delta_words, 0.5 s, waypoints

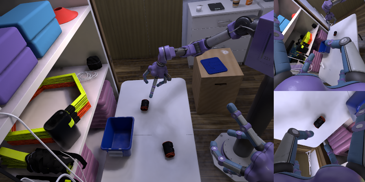R -18 883 974, -37 93 6, -91 -37 16, 60, tips 0 -40 179, 144 0 160, 0 40 179, -146 0 158. L 210 586 324, -53 23 82, 85 8 53, 60, tips 0 40 179, 146 0 157, 0 -40 179, -146 0 158. Camera 1140, -10 69 71, 99 15 0

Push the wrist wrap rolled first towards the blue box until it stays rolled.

done
